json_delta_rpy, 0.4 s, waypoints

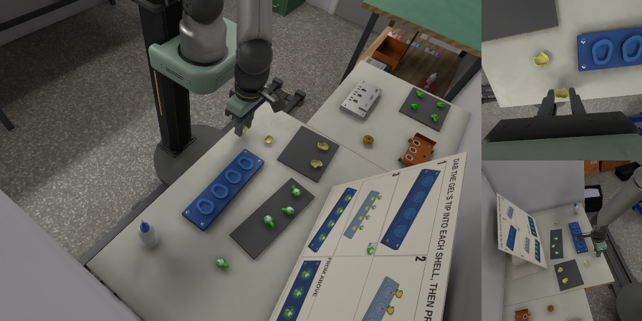R 335 -184 33, 0 0 -100, -3 -100 0, 28. Base. Camera 601 -662 636, -28 52 -81, 80 59 10

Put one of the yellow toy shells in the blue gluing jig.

{"arm": {"position": {"x": 12.4, "y": -34.5, "z": 29.5}, "rotation": {"roll": -0.1, "pitch": -0.1, "yaw": 13.8}, "grip": 0.22}}
